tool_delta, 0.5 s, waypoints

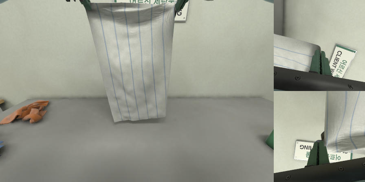R 152 -130 455, -1 40 92, -94 31 -15, 2. L -173 -130 450, -1 41 91, -1 -91 41, 2. Base. Head 0 24. Camera 412, 0 41 91, 100 0 0

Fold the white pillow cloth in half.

R500500500500500500500 L500500500500500500498 B500500500
